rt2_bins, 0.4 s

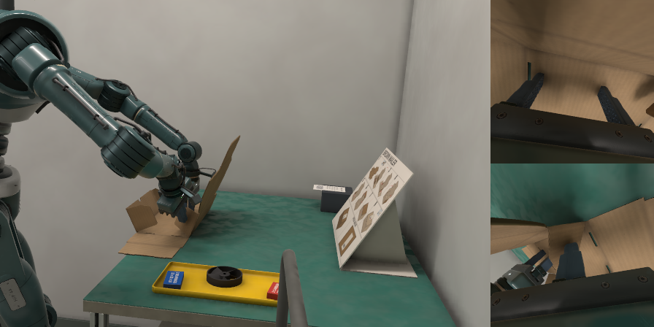R 466 -93 819, 40 43 -81, -67 -46 -58, 0. L 536 45 775, 0 0 -100, -58 -81 0, 89. Base. Camera -43 -1393 1251, 47 86 -19, 88 -46 6

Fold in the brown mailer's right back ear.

0 148 140 117 118 141 141 255 128 128 128 128 128 128 47 128 128 128
